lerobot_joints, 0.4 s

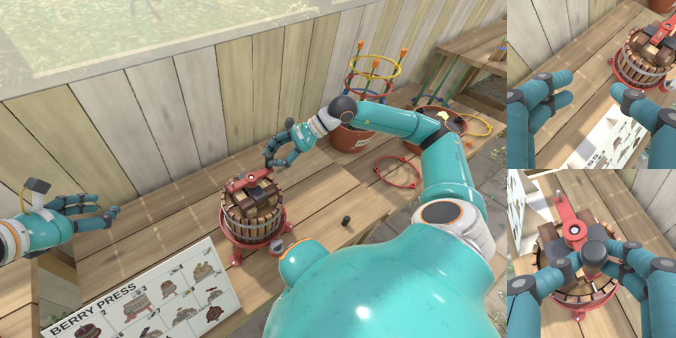R joints 58 74 -29 124 -82 58 -99, 444 -125 387, 33 68 -66, 92 -39 6, 16, tips 0 -16 144, 12 19 146, -12 16 146. L joints 61 113 -36 112 -40 51 -123, 446 303 493, 50 -59 -64, -77 -64 -1, 37, tips 0 28 145, 12 -26 146, -12 -26 146. Torso joints 476. Base. Camera 58 182 905, 55 -35 -75, -55 -84 -1
{"right_j1.pos": 57.8, "right_j2.pos": 74.5, "right_j3.pos": -28.7, "right_j4.pos": 123.7, "right_j5.pos": -82.5, "right_j6.pos": 58.3, "right_j7.pos": -99.1, "right_grip.pos": 13, "right_thumb_x.pos": 0.0, "right_thumb_y.pos": -15.5, "right_thumb_z.pos": 144.2, "right_index_x.pos": 11.5, "right_index_y.pos": 19.0, "right_index_z.pos": 146.4, "right_middle_x.pos": -11.5, "right_middle_y.pos": 16.0, "right_middle_z.pos": 145.7, "left_j1.pos": 61.1, "left_j2.pos": 112.7, "left_j3.pos": -36.3, "left_j4.pos": 112.1, "left_j5.pos": -40.5, "left_j6.pos": 51.3, "left_j7.pos": -123.2, "left_grip.pos": 29, "left_thumb_x.pos": 0.0, "left_thumb_y.pos": 27.6, "left_thumb_z.pos": 145.1, "left_index_x.pos": 11.5, "left_index_y.pos": -26.5, "left_index_z.pos": 146.4, "left_middle_x.pos": -11.5, "left_middle_y.pos": -26.5, "left_middle_z.pos": 146.4, "t1.pos": 476.1, "forward.pos": 0.0, "left.pos": 0.0, "turn_left.pos": 0.0}

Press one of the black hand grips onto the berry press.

{"right_j1.pos": 55.8, "right_j2.pos": 74.5, "right_j3.pos": -29.2, "right_j4.pos": 124.7, "right_j5.pos": -84.1, "right_j6.pos": 56.8, "right_j7.pos": -99.2, "right_grip.pos": 1, "right_thumb_x.pos": 0.0, "right_thumb_y.pos": 24.9, "right_thumb_z.pos": 115.6, "right_index_x.pos": 11.5, "right_index_y.pos": -18.1, "right_index_z.pos": 125.3, "right_middle_x.pos": -11.5, "right_middle_y.pos": -17.8, "right_middle_z.pos": 126.6, "left_j1.pos": 61.1, "left_j2.pos": 112.8, "left_j3.pos": -36.3, "left_j4.pos": 112.1, "left_j5.pos": -40.4, "left_j6.pos": 51.3, "left_j7.pos": -123.2, "left_grip.pos": 29, "left_thumb_x.pos": 0.0, "left_thumb_y.pos": 27.7, "left_thumb_z.pos": 145.1, "left_index_x.pos": 11.5, "left_index_y.pos": -26.6, "left_index_z.pos": 146.3, "left_middle_x.pos": -11.5, "left_middle_y.pos": -26.6, "left_middle_z.pos": 146.3, "t1.pos": 476.1, "forward.pos": 0.0, "left.pos": 0.0, "turn_left.pos": 0.0}
